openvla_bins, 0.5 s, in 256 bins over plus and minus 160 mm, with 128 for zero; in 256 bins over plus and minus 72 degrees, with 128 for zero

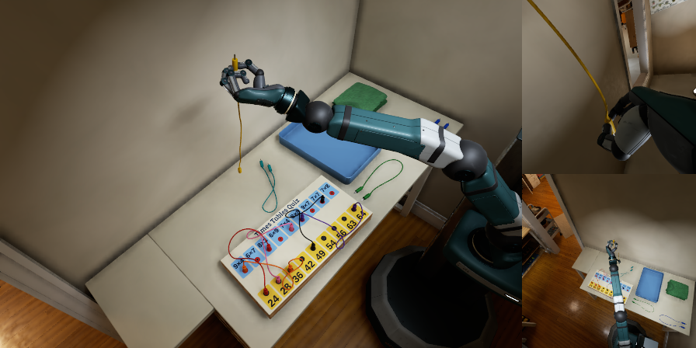R -66 -260 785, -49 -87 2, -83 46 -31, 1, tips 18 35 106, 18 57 107, 6 45 63. Base. Camera 1098, -8 -61 -79

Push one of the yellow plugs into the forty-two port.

106 121 184 129 129 133 0 127 120 133 126 134 133 128 128 127 128 128 128
